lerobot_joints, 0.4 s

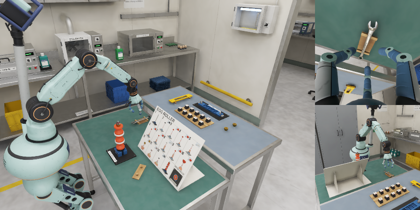R joints -3 37 87 -1 34 -79, 596 31 104, 21 1 -98, 12 99 4, 61, tips 0 -40 147, 33 19 146, -33 19 147. Torso joints 262. Base. Camera -50 -1179 902, 49 72 -48, 83 -56 1
{"j1.pos": -2.8, "j2.pos": 37.4, "j3.pos": 87.5, "j4.pos": -0.6, "j5.pos": 34.3, "j6.pos": -79.5, "grip.pos": 43, "thumb_x.pos": 0.0, "thumb_y.pos": -39.7, "thumb_z.pos": 146.7, "index_x.pos": 32.7, "index_y.pos": 19.5, "index_z.pos": 146.3, "middle_x.pos": -32.9, "middle_y.pos": 19.2, "middle_z.pos": 146.5, "t1.pos": 262.2, "forward.pos": 0.0, "left.pos": 0.0, "turn_left.pos": 0.0}

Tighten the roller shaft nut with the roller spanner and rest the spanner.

{"j1.pos": -2.8, "j2.pos": 19.1, "j3.pos": 115.8, "j4.pos": -3.6, "j5.pos": 2.9, "j6.pos": -58.6, "grip.pos": 45, "thumb_x.pos": 0.0, "thumb_y.pos": -40.2, "thumb_z.pos": 146.6, "index_x.pos": 33.7, "index_y.pos": 20.0, "index_z.pos": 146.1, "middle_x.pos": -34.9, "middle_y.pos": 20.2, "middle_z.pos": 146.5, "t1.pos": 262.1, "forward.pos": 0.0, "left.pos": 0.0, "turn_left.pos": 0.0}
